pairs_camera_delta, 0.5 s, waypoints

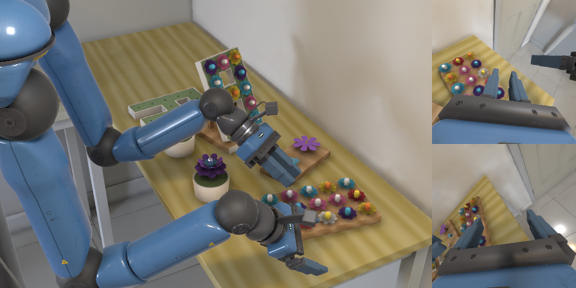R 194 198 1124, 71 36 61, 5 83 -56, 94. L 162 69 1238, 72 69 -2, -50 49 -72, 25. Base. Camera 922, -2 -83 -55

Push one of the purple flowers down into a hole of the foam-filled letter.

R: position x=+0 y=+0 z=+0 | L: position x=+1 y=+57 z=+36 rotation rx=+0.7 ry=+0.6 rz=+1.8 | base forward=+0 left=+0 turn_left=+0.0
